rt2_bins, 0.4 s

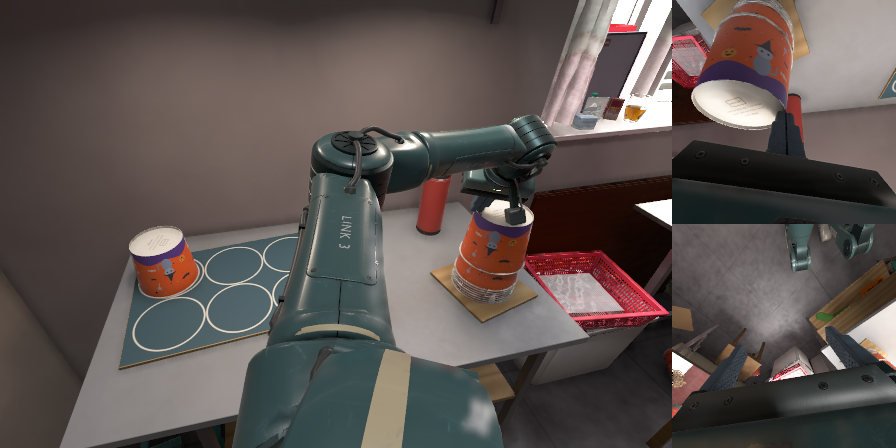R 317 -269 1005, 0 0 -100, 0 100 0, 110. L 670 111 878, 51 12 -85, -8 99 10, 0. Base. Camera 7 215 1259, 79 23 -57, 28 -96 0

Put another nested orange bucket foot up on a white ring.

0 128 128 128 128 128 128 0 129 128 184 128 128 128 247 128 128 128
